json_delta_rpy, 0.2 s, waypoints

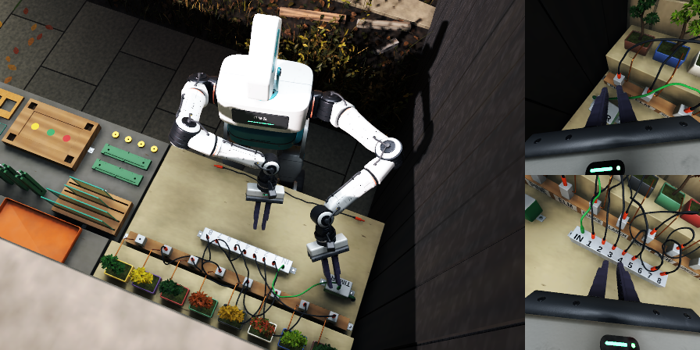R 483 52 138, 58 -4 -81, 10 -99 12, 19. L 652 334 169, 64 32 -70, 45 -89 1, 19. Base. Camera 990 117 1793, -39 -5 -92, -15 99 2

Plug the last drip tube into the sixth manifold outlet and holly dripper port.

{"right": {"position": {"x": -31.8, "y": -6.2, "z": 22.7}, "rotation": {"roll": -4.7, "pitch": 7.1, "yaw": 5.2}}, "left": {"position": {"x": -36.2, "y": 7.4, "z": 19.2}, "rotation": {"roll": 0.0, "pitch": 1.1, "yaw": -0.5}}}
